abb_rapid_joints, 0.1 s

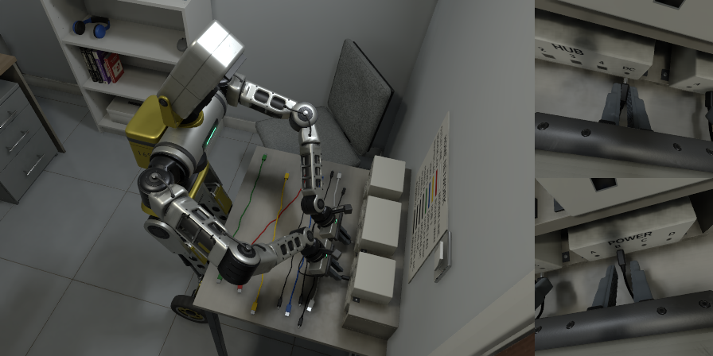R joints 85 27 -123 90 -147 48 -82, 572 -139 58, 65 1 -76, 1 -100 0, 20. L joints 79 4 -118 71 -140 56 -82, 576 0 46, 65 1 -76, 2 -100 0, 11. Torso joints 424. Base. Camera 502 -746 1285, -17 59 -79, 96 29 1
T_ROB_R: MoveAbsJ [85.3,27.5,-123.1,89.6,-146.8,47.9,-81.9], vmax, fine, tool0;
T_ROB_R: g_MoveTo 19.7;
T_ROB_L: MoveAbsJ [78.8,3.9,-117.7,71.3,-140.0,56.0,-81.7], vmax, fine, tool0;
T_ROB_L: g_MoveTo 10.7;
Set_torso [424.4];
Set_base [0.0,0.0,0.0];

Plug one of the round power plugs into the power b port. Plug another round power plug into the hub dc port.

T_ROB_R: MoveAbsJ [88.6,31.0,-122.2,99.9,-146.5,55.8,-78.7], vmax, fine, tool0;
T_ROB_L: MoveAbsJ [78.7,3.5,-117.6,69.5,-139.4,55.1,-82.8], vmax, fine, tool0;
T_ROB_L: g_MoveTo 0.0;
Set_base [0.2,0.0,0.0];
